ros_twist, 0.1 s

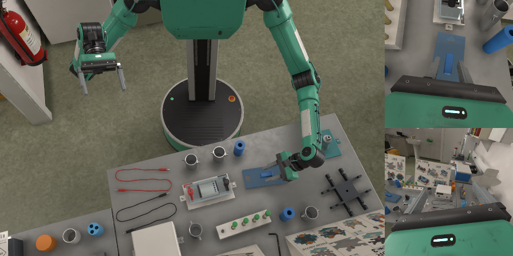R 527 -317 474, 93 29 -21, 35 -88 32, 110. L 673 268 51, 11 -69 -72, -99 -16 1, 42. Camera 1096 -9 1361, -44 -2 -90, -1 100 -2

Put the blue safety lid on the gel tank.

right_twist: {linear: {x: 0.000, y: 0.000, z: 0.000}, angular: {x: 0.00, y: 0.00, z: 0.00}}
right_gripper: {position: 0.110}
left_twist: {linear: {x: 0.000, y: 0.000, z: 0.000}, angular: {x: 0.00, y: 0.00, z: 0.00}}
left_gripper: {position: 0.034}
